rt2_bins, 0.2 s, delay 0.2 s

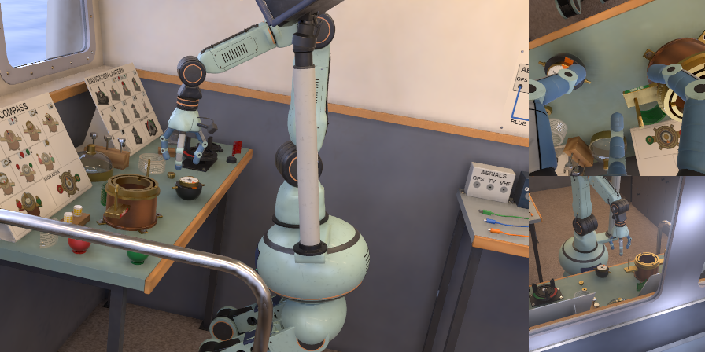R 282 94 153, 2 0 -100, 76 65 1, 76, tips 0 -47 147, 40 23 147, -40 23 147. Base. Camera -156 1720 705, 11 -94 -32, -98 -17 14

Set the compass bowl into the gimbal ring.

0 127 97 111 128 129 128 139 128 130 128 126 128 128 128 128 128 128 128 128
